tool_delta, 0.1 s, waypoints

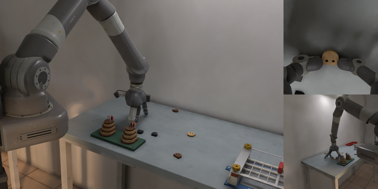R -3 631 1301, 0 100 0, 20 0 98, 25, tips 0 -26 158, 30 121 160, 0 22 159, -30 123 159. Base. Camera 638, 2 35 94, 100 -5 0

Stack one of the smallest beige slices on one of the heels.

R500500499500500500485t500505499i500492506m500494499r500492507 B500500500
